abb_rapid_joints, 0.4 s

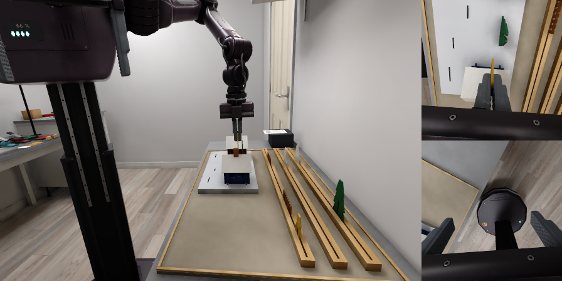R joints 145 -10 -133 96 -29 48 -158, 439 69 378, 0 0 -100, 0 -100 0, 110. L joints 60 123 -102 126 -50 -8 55, 164 483 161, 0 0 -100, 55 83 0, 3. Torso joints 838. Base. Camera 739 104 349, -87 41 -27, 45 89 -7
T_ROB_R: MoveAbsJ [144.6,-10.2,-133.4,95.9,-28.9,48.2,-158.0], vmax, fine, tool0;
T_ROB_R: g_MoveTo 110.0;
T_ROB_L: MoveAbsJ [60.2,122.9,-101.7,126.2,-50.3,-7.8,55.3], vmax, fine, tool0;
T_ROB_L: g_MoveTo 2.5;
Set_torso [838.2];
Set_base [0.0,0.0,0.0];

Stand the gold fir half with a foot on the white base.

T_ROB_R: MoveAbsJ [144.4,-10.4,-133.5,95.6,-28.9,48.3,-158.0], vmax, fine, tool0;
T_ROB_L: MoveAbsJ [57.9,123.4,-119.7,131.1,-32.9,-18.1,49.1], vmax, fine, tool0;
T_ROB_L: g_MoveTo 0.0;
